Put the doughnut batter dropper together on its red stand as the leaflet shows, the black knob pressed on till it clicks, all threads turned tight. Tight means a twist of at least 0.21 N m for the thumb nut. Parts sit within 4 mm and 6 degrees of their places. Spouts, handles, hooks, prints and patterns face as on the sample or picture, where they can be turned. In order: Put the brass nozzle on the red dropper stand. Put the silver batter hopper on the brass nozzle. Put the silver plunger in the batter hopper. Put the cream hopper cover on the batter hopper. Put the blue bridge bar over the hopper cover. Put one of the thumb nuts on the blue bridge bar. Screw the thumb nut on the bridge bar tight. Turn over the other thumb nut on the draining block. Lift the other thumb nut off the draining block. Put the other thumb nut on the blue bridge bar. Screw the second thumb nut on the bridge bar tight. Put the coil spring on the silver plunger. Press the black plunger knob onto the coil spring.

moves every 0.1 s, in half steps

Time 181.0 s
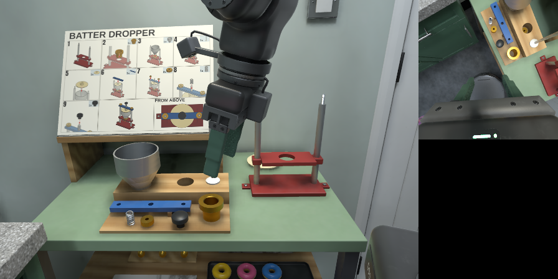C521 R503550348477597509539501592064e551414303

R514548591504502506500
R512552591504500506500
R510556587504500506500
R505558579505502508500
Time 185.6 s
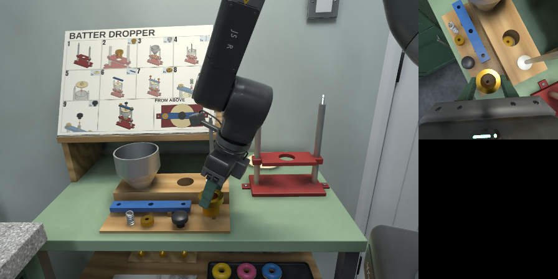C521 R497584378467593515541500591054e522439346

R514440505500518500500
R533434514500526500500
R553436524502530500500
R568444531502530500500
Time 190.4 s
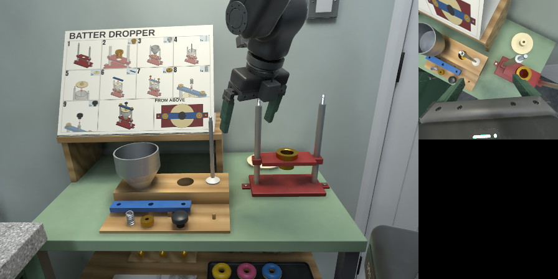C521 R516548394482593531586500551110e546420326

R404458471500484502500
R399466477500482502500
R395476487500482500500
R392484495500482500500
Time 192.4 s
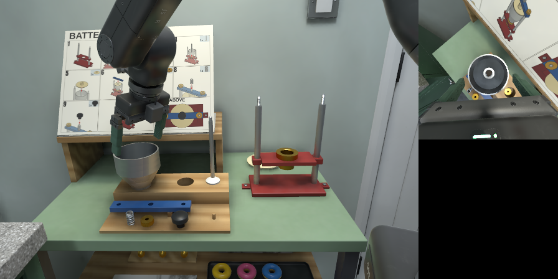C521 R456560399472593521560500580110e513439335

R485556511
R485546509
R492530505
R496514502
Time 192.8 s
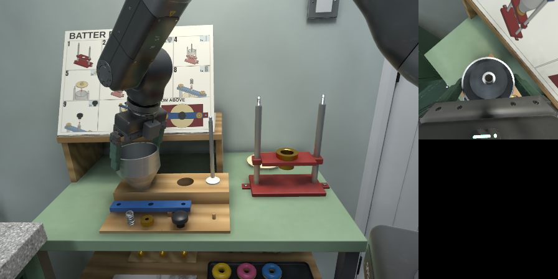C521 R453571401472594521560500580110e507446340

hold
hold
R502496498500500500460
R502498498500500500460
R502498498500500500460
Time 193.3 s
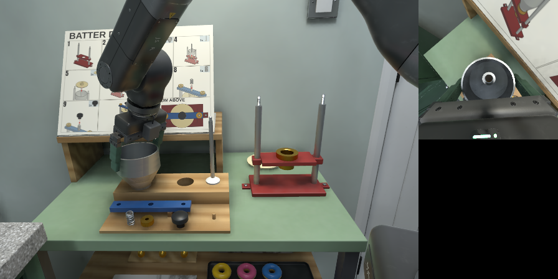C521 R453571401472594521560500580110e507447340

R502498498500500500460
R502498498500500500490
R500498498500500500490
R500498498500500500490
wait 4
R502482498
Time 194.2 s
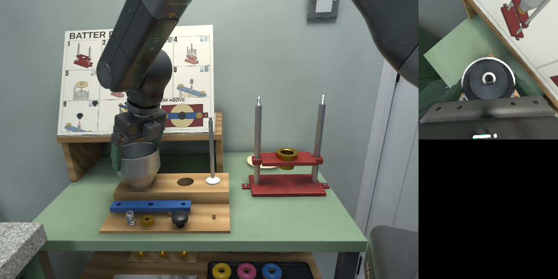C521 R453571401472594521560500580104e507447340

R502462498
R502438498
R504422498
R512406499
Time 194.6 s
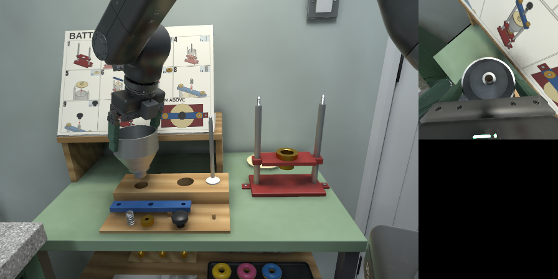C521 R453557401472594521560500580104e512440336

R520396497
R532396496500498500500
R546402497
R562412496
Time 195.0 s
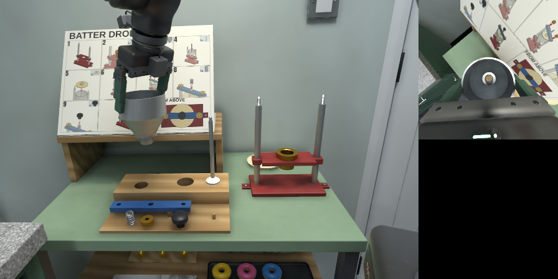C521 R461535401471594521559500581104e524429329

R577424495
R589438494500498500500
R597452495
R600460497
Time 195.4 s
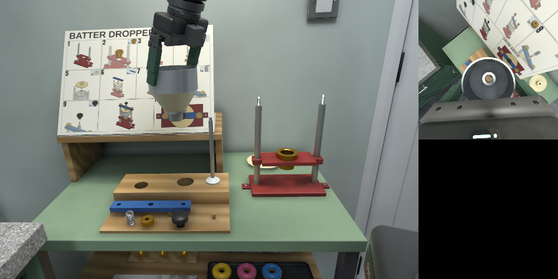C521 R481523400471593521558500581104e540421322

R602466499
R604468503500500500500
R604468507500498500500
R603468513
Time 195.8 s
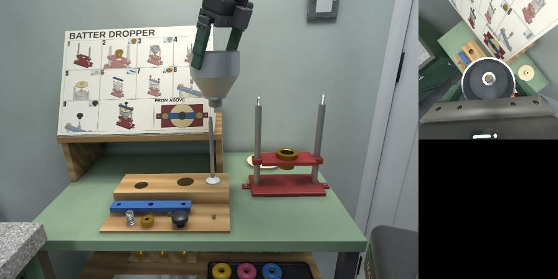C521 R504516401470593520557501582104e553416315

R603470517
R603472523
R600476527
R598492529500498500500
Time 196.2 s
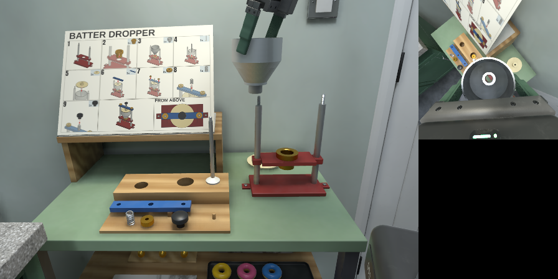C521 R526511406470593520557501582104e560414313

R594514529
R580546526502498498500
R561574520
R541594513
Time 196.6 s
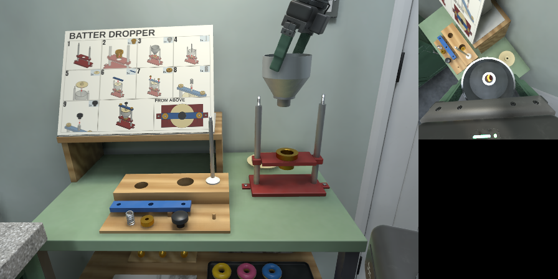C521 R542523411470593520556500583104e563416320

R526600506500500500500
R514598501
R508588499500498500500
R504566498
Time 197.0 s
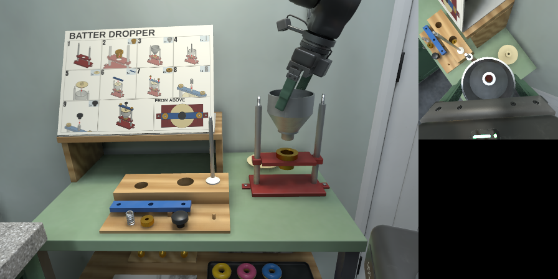C521 R546544412470593519555500584104e561421335

R502542496
R500518496
hold
hold
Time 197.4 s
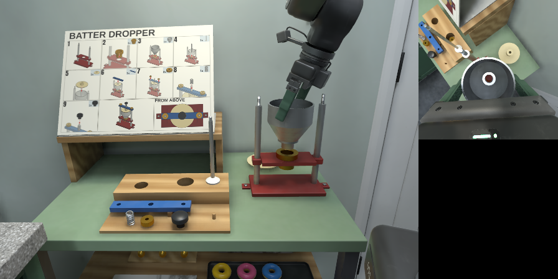C521 R546548412470593520555500584104e560423339

R500504498500500498500
R498514498
R498516498
R500514498
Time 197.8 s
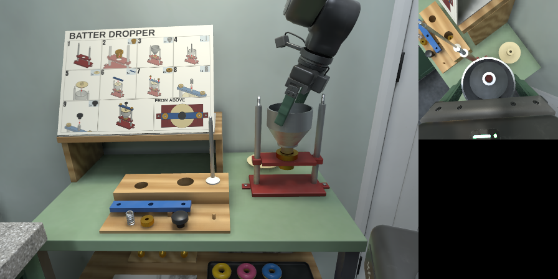C521 R545551412471594520555500584104e560424341

R500516498
R500518496
R500516496
R500512498
